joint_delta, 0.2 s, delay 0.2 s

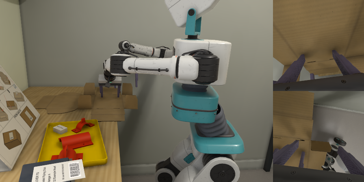R joints 72 66 -64 102 -87 102 -70, 422 -343 862, -8 10 -99, -96 -26 5, 128. L joints 88 -11 -100 60 -83 45 -7, 505 -254 819, 15 -57 -81, 97 25 0, 90. Torso joints 268. Base. Camera 181 967 1201, 12 -96 -27, -99 -14 3

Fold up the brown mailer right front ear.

R530436506421476510483500 L488489489483495498500501 B500500500
